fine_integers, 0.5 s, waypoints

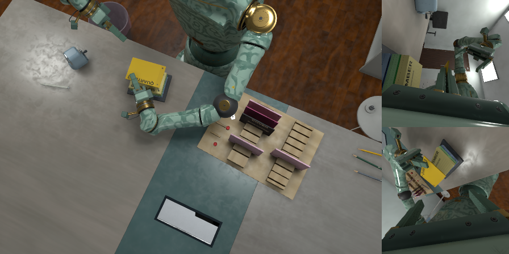R 415 -189 985, -12 62 -77, -28 -77 -57, 110. L 499 -78 885, -52 -85 4, -8 10 99, 3. Base. Camera 765 429 1991, -20 -17 -96, -59 81 -2
41525,-18921,98529,-24550,3026,2785,11000,49906,-7767,88479,14518,-5030,-3358,254,0,0,0

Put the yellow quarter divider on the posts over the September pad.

41486,-18882,98553,-24547,3026,2783,11000,49980,-7885,87936,14549,-4965,-3367,0,5,2,-3
